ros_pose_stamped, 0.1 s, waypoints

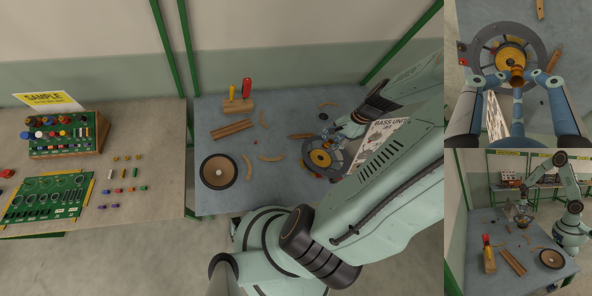R 324 -307 199, 0 0 -100, 96 -27 0, 25, tips 0 -22 146, 16 9 147, -18 10 146. Base. Camera 34 203 751, 48 -5 -87, -10 -99 0
pose: {position: {x: 0.3241, y: -0.3066, z: 0.1993}, orientation: {x: 0.796, y: 0.605, z: 0.001, w: 0.000}}
gripper: {position: 0.0245}
thumb: {thumb_x: 0.0000, thumb_y: -0.0217, thumb_z: 0.1460}
index: {index_x: 0.0162, index_y: 0.0091, index_z: 0.1467}
middle: {middle_x: -0.0180, middle_y: 0.0100, middle_z: 0.1461}
base: {forward: 0.0000, left: 0.0000, turn_left: 0.000}

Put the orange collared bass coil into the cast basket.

pose: {position: {x: 0.3043, y: -0.3281, z: 0.1234}, orientation: {x: 0.796, y: 0.605, z: -0.003, w: 0.000}}
gripper: {position: 0.0097}
thumb: {thumb_x: 0.0000, thumb_y: -0.0163, thumb_z: 0.1440}
index: {index_x: 0.0081, index_y: 0.0049, index_z: 0.1427}
middle: {middle_x: -0.0105, middle_y: 0.0057, middle_z: 0.1428}
base: {forward: 0.0000, left: -0.0001, turn_left: 0.000}
